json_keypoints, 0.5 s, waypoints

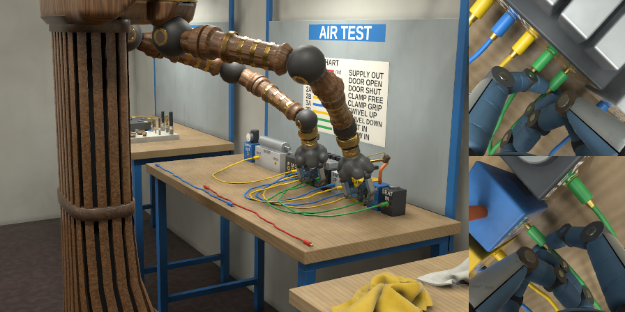R 721 -412 38, 33 0 -95, -95 -1 -33, 0, tips 0 35 115, 12 -1 170, 0 -7 140, -12 -1 171. L 719 -118 38, 32 24 -92, 95 -7 31, 0, tips 0 -34 115, 11 1 170, 0 7 140, -15 0 172. Base. Camera -644 -2087 628, 45 87 -20, 89 -46 0
{"right": {"points": [682.1, -412.1, 151.5, 730.6, -411.6, 41.2, 711.7, -411.8, 34.7], "thumb": [0.0, 34.5, 115.1], "index": [12.1, -0.9, 170.2], "middle": [0.5, -7.2, 139.5], "ring": [-12.1, -0.9, 170.8]}, "left": {"points": [680.2, -146.2, 147.9, 728.2, -118.7, 41.0, 709.3, -117.3, 34.7], "thumb": [0.0, -34.5, 115.2], "index": [10.6, 0.8, 170.2], "middle": [-0.1, 7.4, 139.7], "ring": [-15.2, 0.5, 171.7]}, "base": [0.0, 0.0, 0.000]}

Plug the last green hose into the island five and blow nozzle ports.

{"right": {"points": [668.6, -411.8, 154.5, 726.5, -411.3, 48.9, 708.2, -411.5, 40.8], "thumb": [0.0, 34.4, 121.4], "index": [28.2, 3.7, 179.1], "middle": [0.5, -14.9, 128.5], "ring": [-29.0, 3.2, 180.1]}, "left": {"points": [666.4, -146.9, 150.3, 723.9, -120.7, 47.8, 705.6, -118.7, 40.0], "thumb": [0.0, -33.9, 121.5], "index": [24.7, -1.3, 179.6], "middle": [-0.1, 15.1, 128.6], "ring": [-23.7, -0.8, 178.5]}, "base": [-0.2, -0.1, 0.000]}
